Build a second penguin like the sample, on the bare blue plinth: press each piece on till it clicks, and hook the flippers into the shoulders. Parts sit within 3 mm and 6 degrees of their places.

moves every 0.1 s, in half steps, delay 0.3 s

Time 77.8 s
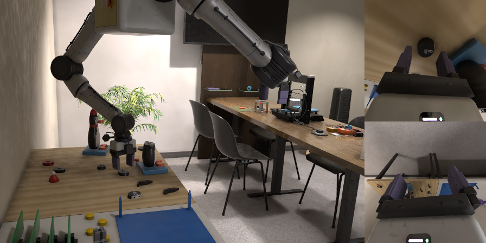C512 R588549579500600500546500411094e565511501 L443624581500600500572500569057e383527602

L500512500500500500460
L498504501500500500460
L499502502500500500460
L501500502
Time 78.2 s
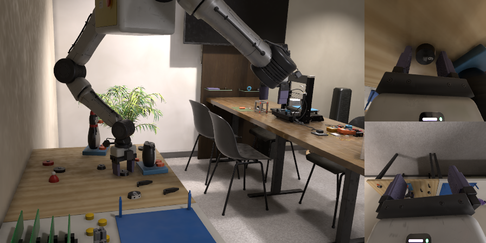C512 R588549579500600500546500411094e565511501 L443629580500600500572500570057e385529601

L500500500500500500460
L500500500500500500460
L500496500500502500490
L502470501500504500490
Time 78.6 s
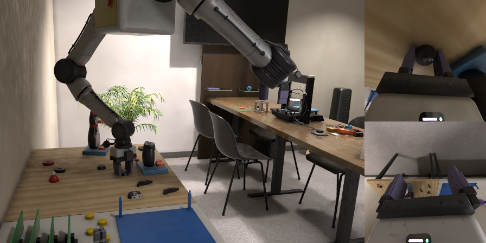C512 R588549579500600500546500411094e565511501 L443629581500600500572500570042e385529602

L505438503500508500490
L510406507500514500500
L520386513500522500500
L535380521500526500500e484480546
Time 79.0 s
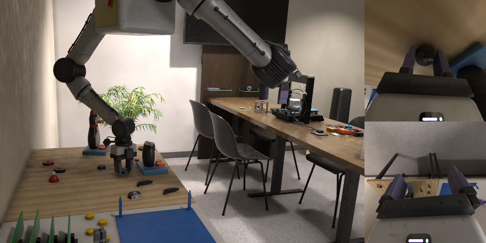C512 R588549579500600500546500411094e565511501 L443623581500600500574500567042e383527603

L548386528500528500500e501492548
L568410543500528500500e529512550
L584436553500526500500
L586466552500522500500
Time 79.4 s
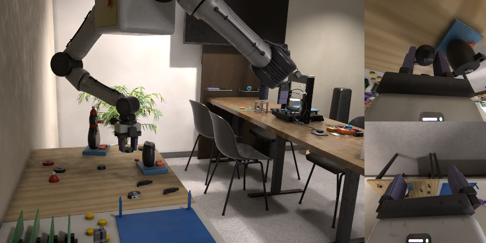C512 R588549579500600500546500411094e565511501 L450600585500600500584500554042e379523613

L570488542500518500500
L538500524
L513500509500504500500
L500500500
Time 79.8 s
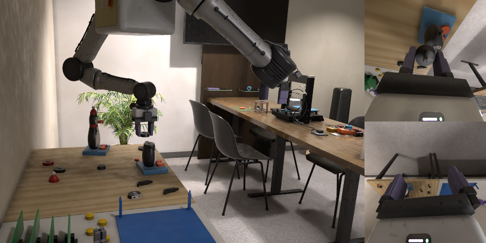C512 R588549579500600500546500411094e565511501 L466591595500600500592500540042e390528622

hold
L502504499
L500516500
L500528500
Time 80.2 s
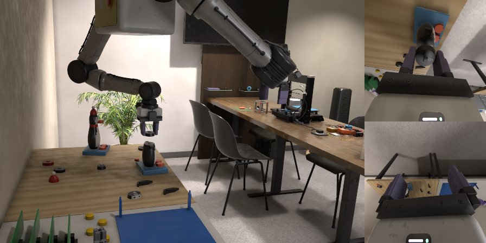C512 R588549579500600500546500411094e565511501 L467591596500600500593500538042e392529623

L500532500
L500530500
L500524500
L500518500
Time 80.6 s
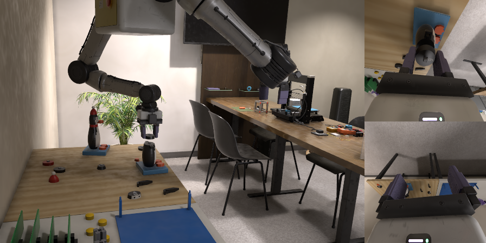C512 R588549579500600500546500411094e565511501 L467596596500600500593500538042e393530622

L500516500
L499516498
L498520499
L498526499
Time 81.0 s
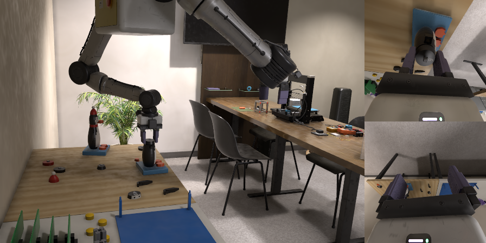C512 R588549579500600500546500411094e565511501 L468600596500600500593500538042e393530622

L498526501
hold
hold
L500514500
L500504500500500500510
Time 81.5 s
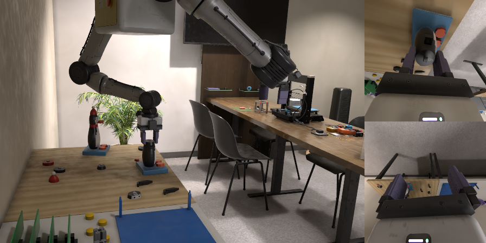C512 R588549579500600500546500411094e565511501 L468600596500600499593500538042e394530622

L500502500
hold
hold
L500500500
hold
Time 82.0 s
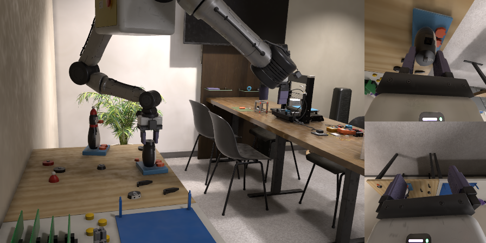C512 R588549579500600500546500411094e565511501 L468600596500600499593500538042e394531622

L498494501
L494474500500506500500
L480454502500514500500
L440460503500530500500
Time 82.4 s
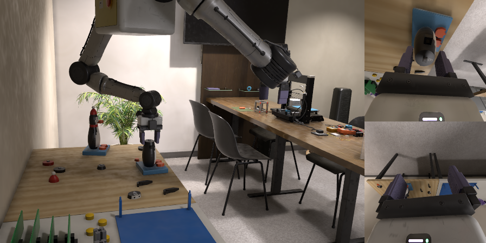C512 R588549579500600500546500411094e565511501 L468600596500600499593500538052e393530622

L400484506500544500500e439434555
L377504506500552500500
L373516505500554500500
L376520504500554500500
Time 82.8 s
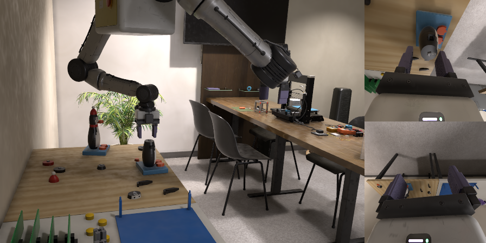C512 R588549579500600500546500411094e565511501 L460593596500600500597500524052e386522630

L374522505500554500500
L374524505500554500500
L376528504500554500500
L376532504500554500500
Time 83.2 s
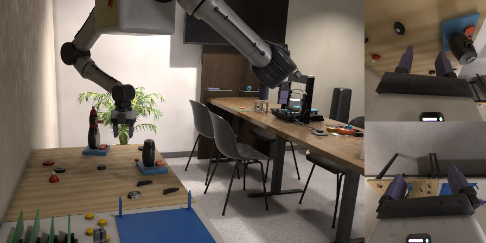C512 R588549579500600500546500411094e565511501 L434596597500600500599500485052e377507642

L378536504500552500500
L381540505500552500500
L383544505500554500500
L383546505500554500500
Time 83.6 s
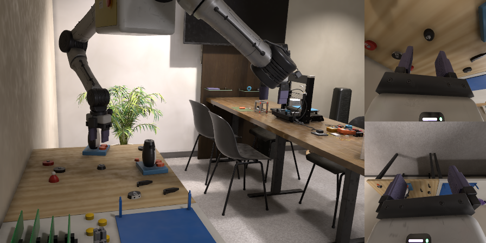C512 R588549579500600500546500411094e565511501 L408602598500600500586500448052e374498646

L384546502500552500500
L383546505501552502500
L387544503501552502500
L401536503500546500500
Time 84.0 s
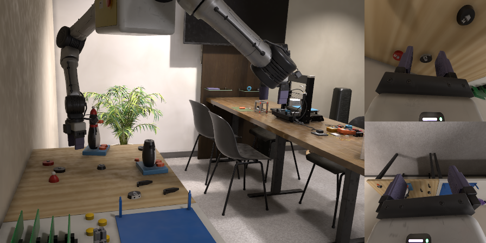C512 R588549579500600500546500411094e565511501 L383611600501600500560499420052e371498643

L423528501500534500500
L459516503500520500500
L488506501
hold
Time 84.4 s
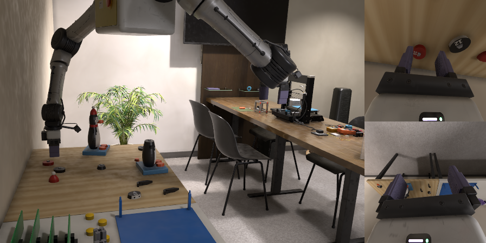C512 R588549579500600500546500411094e565511501 L361620600500600500529500404052e368501635

L500500500
hold
L500502500
L502516499
